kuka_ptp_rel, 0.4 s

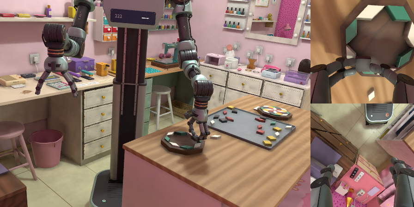R joints 29 7 85 7 -114 -91, 552 -283 242, 0 0 -100, 0 100 0, 126, tips 0 -75 146, 12 74 147, -12 74 147. L joints 17 10 67 9 -84 21, 503 321 50, 0 0 -100, -91 -42 0, 27, tips 0 24 130, 12 -20 131, -12 -20 131. Torso joints 931. Base. Camera 1719 21 629, -94 8 -33, 5 100 8

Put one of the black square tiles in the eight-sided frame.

R: PTP_REL {A1 0.04, A2 -0.04, A3 -0.06, A4 -0.05, A5 0.02, A6 -0.01}
L: PTP_REL {A1 0.15, A2 -0.08, A3 -0.61, A4 -0.07, A5 0.44, A6 -0.07}
L: GRIP(11.8)
